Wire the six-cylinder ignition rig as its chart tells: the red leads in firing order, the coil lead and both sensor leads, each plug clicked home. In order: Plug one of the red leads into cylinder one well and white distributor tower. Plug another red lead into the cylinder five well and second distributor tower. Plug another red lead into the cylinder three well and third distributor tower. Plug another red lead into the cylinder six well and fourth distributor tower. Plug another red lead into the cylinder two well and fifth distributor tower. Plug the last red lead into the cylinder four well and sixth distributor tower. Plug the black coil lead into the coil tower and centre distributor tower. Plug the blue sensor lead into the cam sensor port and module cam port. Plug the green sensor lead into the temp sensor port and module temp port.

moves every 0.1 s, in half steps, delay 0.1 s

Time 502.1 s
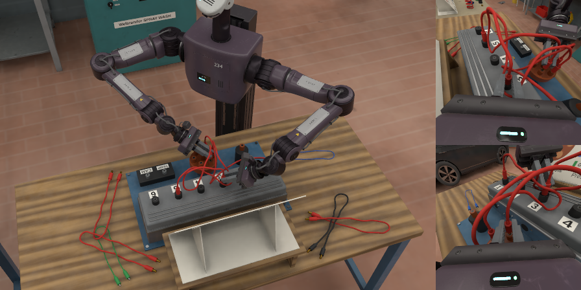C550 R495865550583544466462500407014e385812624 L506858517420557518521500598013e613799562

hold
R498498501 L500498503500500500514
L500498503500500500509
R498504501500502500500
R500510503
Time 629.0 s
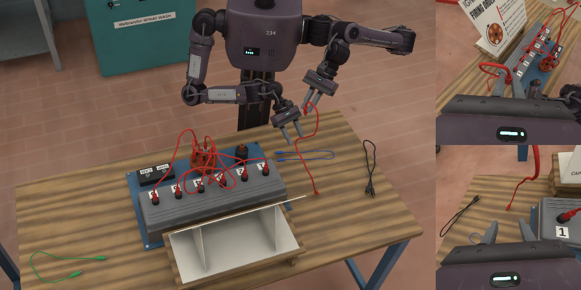C550 R580845552543569441414512451046e486845619 L577794543457577453426500567014e669766606

R535504442518520473500e556502503
R533552445516518474500
R527588454514516478500
R521610463512514482500e493500497
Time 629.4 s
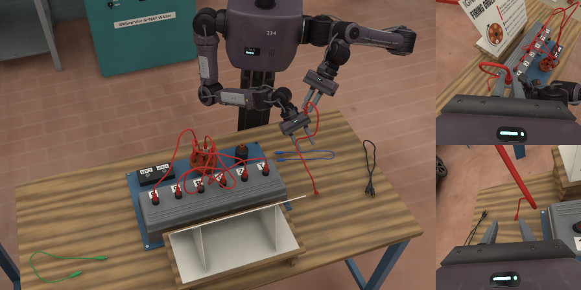C550 R589853539549568445413536468046e493845619 L577794543457577453426499567014e669766605

R517618471509510484500e500502503
R512610479506508488500e502500503
R507594485504506492500e508498501
R503568490504504495500
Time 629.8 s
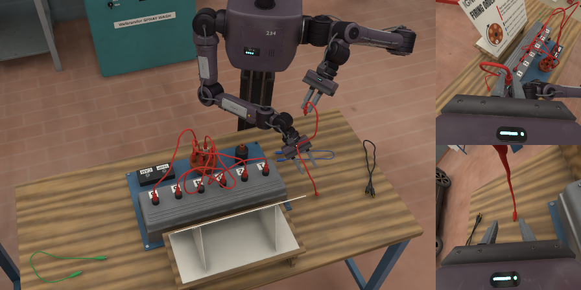C550 R592874533551567446414545475046e494845620 L577794543457577453426500568014e669766606

R500542497502502496500
R499518498
hold
hold
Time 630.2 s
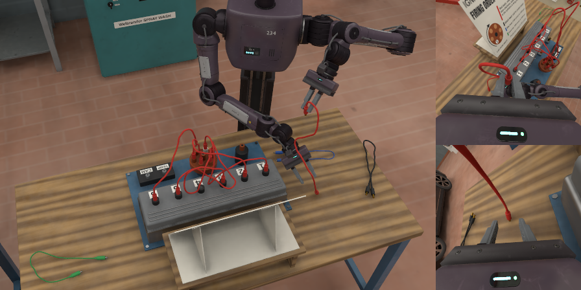C550 R593882532552567446415548477046e495845620 L577794543457577453426499568014e669766605

hold
hold
hold
hold
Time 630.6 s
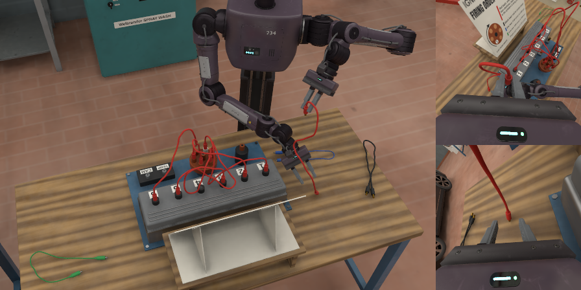C550 R593882532552567446415548477046e495845620 L577794543457577453426499568014e669766606

hold
hold
hold
hold
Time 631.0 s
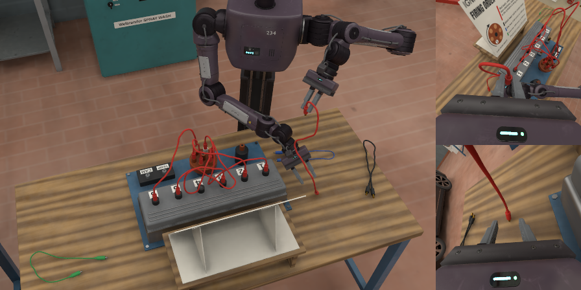C550 R593882532552567446415548477046e495845620 L577794543457577453426499567014e669766606

hold
hold
hold
hold
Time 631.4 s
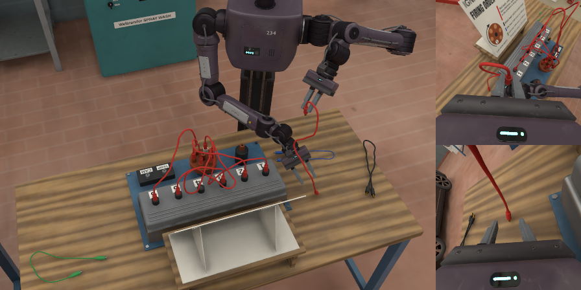C550 R593882532552567446415548477046e495845620 L577794543457577453426499568014e669766606

hold
hold
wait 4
Re494496487
Re482490471
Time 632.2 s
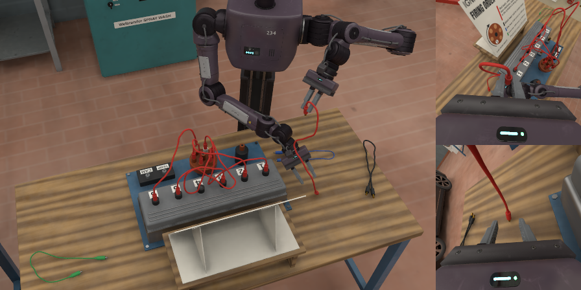C550 R593882532552567446415548477046e494845619 L577794543457577453426499568014e669766605

R498498501e475484461
Re476480458
R500502500e486482466
R504508495498500501500
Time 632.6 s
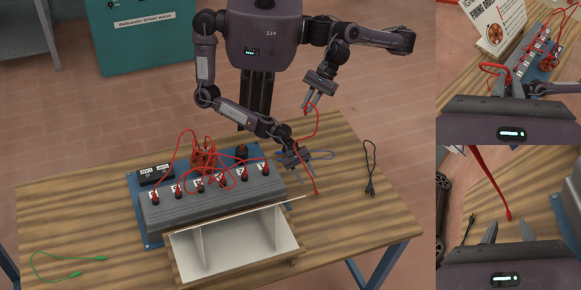C550 R593883532552567446415548477046e489841611 L577794543457577453426499568014e669766605

R515516490
R522524482497502502500
R524530478497502502500e534482476
R522526480496500501500
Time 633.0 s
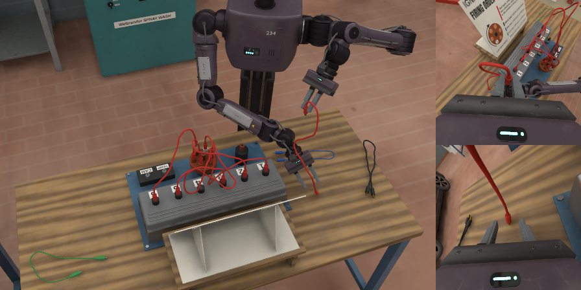C550 R598889527550566444414546477046e495838608 L578794543457577453426500567014e669766606

R516522481
R513520484
R510516490
R508508494
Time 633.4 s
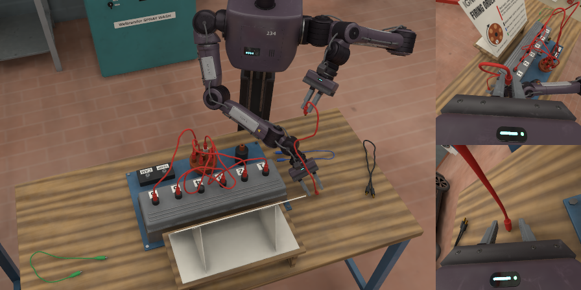C550 R601893524550566444414546476046e501836605 L577794543457577453426500568014e669766605

R505504497e514488488
hold
R497498502
hold
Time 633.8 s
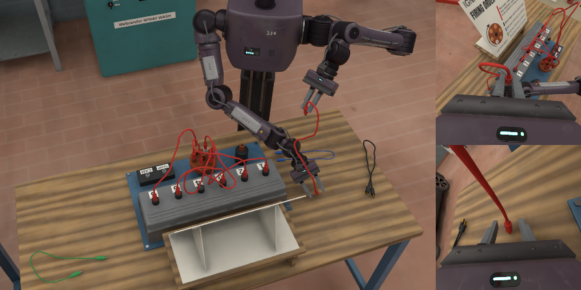C550 R602894523550566444414546476046e502835604 L577794543457577453426499568014e669766605

R497498502500500500460
R500498503500500500460
R500498503500500500460
hold
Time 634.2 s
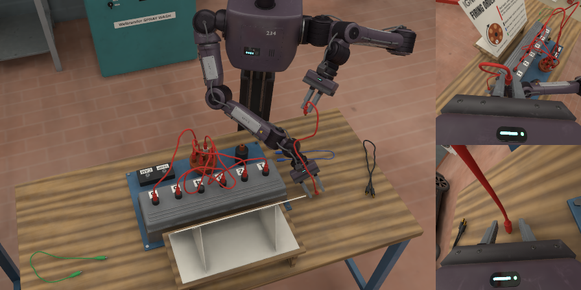C550 R602894523550566444414545476046e502835604 L577794543457577453426499568014e669766605

hold
hold
hold
R498496501500500500461
hold
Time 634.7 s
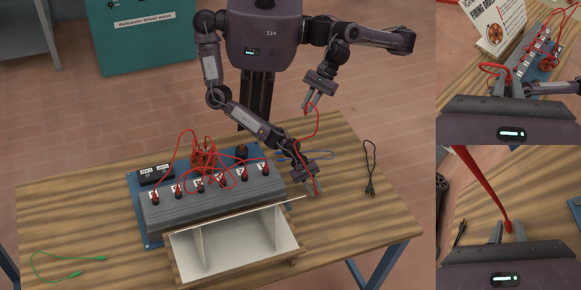C550 R602894523550566444414545477015e502835604 L577794543457577453426499567014e669766605

hold
hold
hold
hold
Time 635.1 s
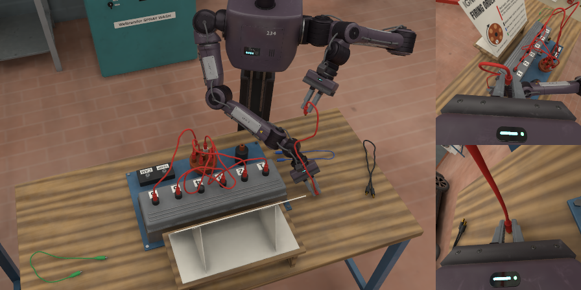C550 R602894523550566444414545477014e502835604 L577794543457577453426499568014e669766605

hold
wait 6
R497490502 L507500503499504498500
R498478504 L518502502499510498500
R499464508 L533504501500518500500
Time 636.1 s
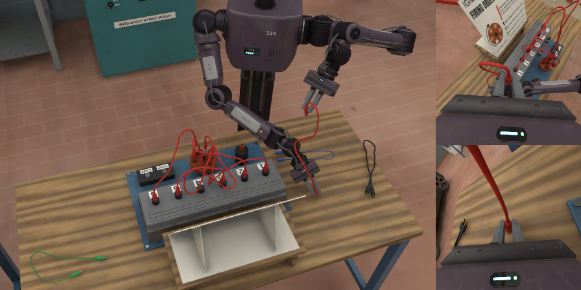C550 R602891523550566444414545476014e501835604 L580794543455577455430500571014e670767608

R494454516498500501500 L546508502500524500500
R491454536498496501500 L557512501500530500500
R486462561497492500500 L563512500500534500500
R479474585496488501500 L556512500500534500500
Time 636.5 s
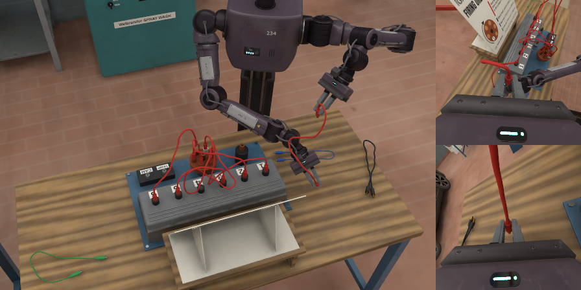C550 R600883531552565445415545473014e493837606 L592797542446577466446500584014e674772618

R471486601494484502500 L540512499500530500500
R463492611491482501500e423516537 L516514499500524500500
R455494614491478501500e417510538 L493514497500520500500
R444498612495474503500 L471512496498514501500
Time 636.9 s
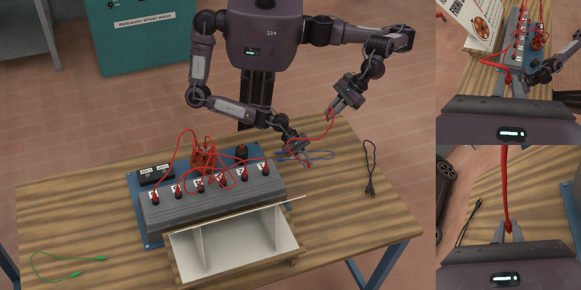C550 R591880557559563450420541457014e475840613 L596800541439576478465499594014e674772618

R436500608499472506500 L456512497500510503500
R429500604501468509500 L451510496500510503500
R423502600504464509500 L451510496500510503500
R417502595504462509500 L451512496498508504500
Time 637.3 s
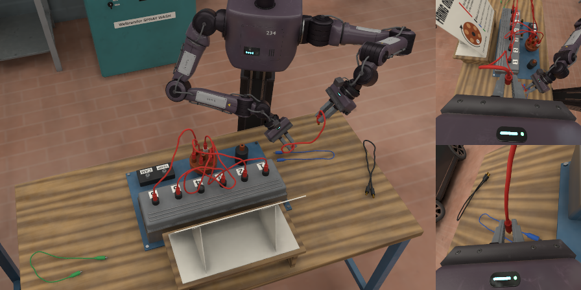C550 R575880579565567466430537439014e455836620 L586803540436575482472499596014e672772612

R410500587501460509500 L451512496498508504500
R400496577497460507500 L452510497500510503500
R393494567496460505500 L451510496500510503500e488494465
R389492558496460505500 L449512494500508503500e483490465
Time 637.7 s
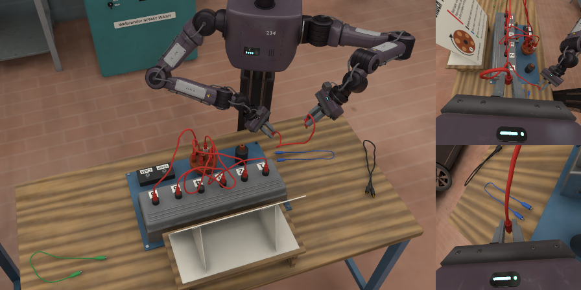C550 R553879595569570484449532420014e434823627 L575806538433573487479498598014e669771605

R386490550493458505500 L449510494498508504500
R382488544492458503500 L446506489498512501500
R380486535494460502500 L440502481499514498500
R378486524494462502500 L432496472498514494500
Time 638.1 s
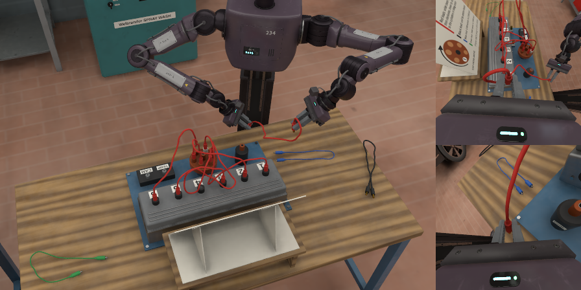C550 R531876603570572499471527408014e420802638 L564808535432573492487499599014e663769594

R377486516492464503500 L426494464498514490500
R375484507491468501500 L423490459498516487500
R375482499491470501500 L421488457498518487500
R380476489490476500500 L421486457498518487500
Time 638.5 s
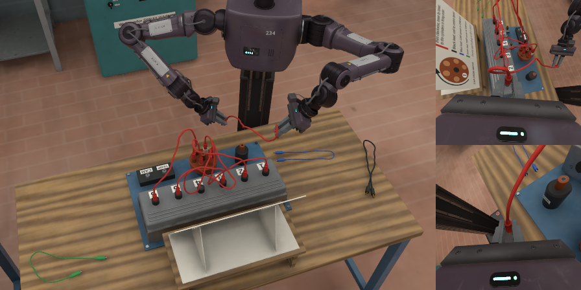C550 R503873605567573512495521402014e414786648 L547806526438579500500500600014e645763576

R386472477490482497500 L423486456498518487500
R398464462489492491500 L423486456496518488500
R412454447487504485500 L423490456498518490500
R433442435487518478500 L417500458499514496500
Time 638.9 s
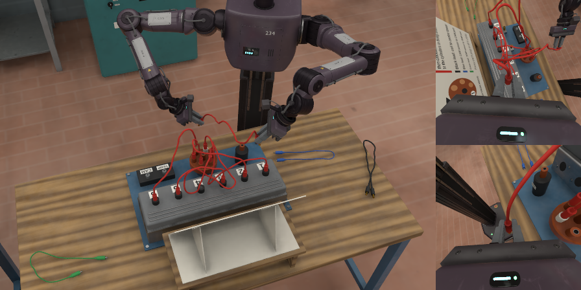C550 R478863594573568507500511401014e414778654 L527804514447585509516500599014e618753566

R453436426486530473500 L412510461499510506500
R474436421484540474500 L408526467500506517500
R492438422484546477500 L406540470504504527500
R507448429487546482500 L410552475506502533500
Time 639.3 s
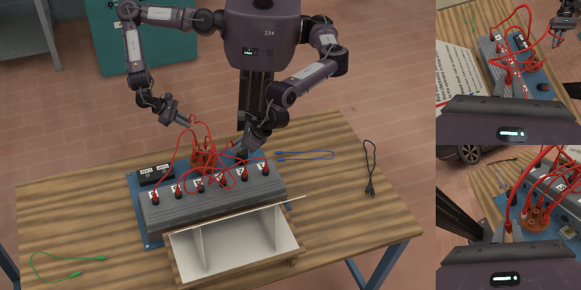C550 R473850577582553477471503404014e415771661 L505811507437576514521500598014e594757563

R515464438488544486500 L415560479507500534500
R521486446489538488500 L431570485505498528500
R522510458493530490500 L452578490504498519500
R524538471497518495500 L475584496501498512500
